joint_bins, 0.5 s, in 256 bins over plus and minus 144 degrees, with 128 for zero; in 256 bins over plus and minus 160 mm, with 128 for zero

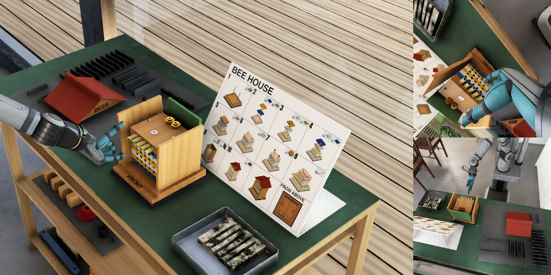R joints 46 16 9 109 67 29 87, 542 -241 178, 100 2 -4, -4 0 -100, 61, tips 13 -11 103, 13 89 103, 5 37 63. Torso joints 496. Base. Camera -79 -1334 1131, 51 61 -60, 78 -63 1

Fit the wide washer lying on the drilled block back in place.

128 127 128 124 118 133 113 100 128 144 118 128 109 118 128 128 128 128 128 128 128
